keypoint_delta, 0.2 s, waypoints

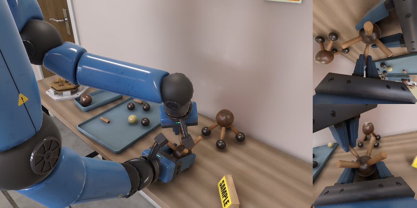R 56 498 564, 66 29 70, 73 0 -69, 58. L 54 442 608, 9 84 53, -100 9 3, 11. Base. Camera 1327, -2 50 86, 100 4 0

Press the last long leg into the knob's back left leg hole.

R500501500508502492493502506 L501505498510500497488501498 B500500500
